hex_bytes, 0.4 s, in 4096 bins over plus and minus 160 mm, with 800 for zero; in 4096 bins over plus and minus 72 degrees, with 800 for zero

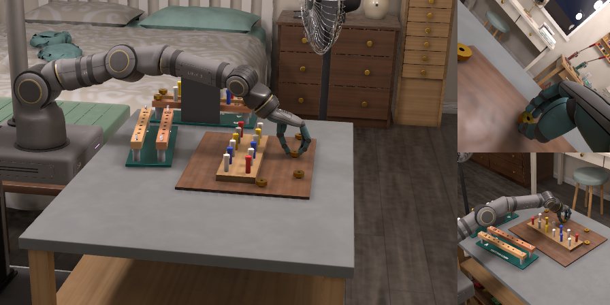R 175 634 1776, 15 99 -2, 98 -15 -15, 18, tips 13 24 104, 18 54 106, 4 55 105. Base. Camera 662, 1 34 94, 100 -2 0

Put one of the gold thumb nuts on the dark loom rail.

82A7EF5FD7FA81B74DFD07F67FC8028057FF8047FE7ED806800800800
